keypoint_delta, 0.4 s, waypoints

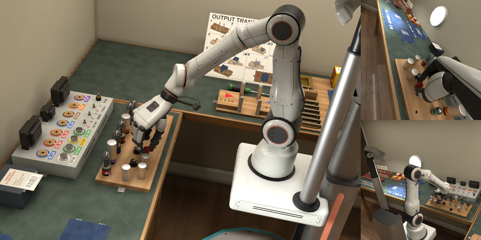R -22 1087 1329, -4 100 -3, -82 -5 -57, 2, tips 21 53 176, 25 90 178, 6 61 103, -14 57 92, -30 56 83. Base. Camera 1152, 5 58 81, 100 -9 0

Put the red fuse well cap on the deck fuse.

R481431527497500497504501502t502516495i500485495m502500493r500500494l501501495 B500500500
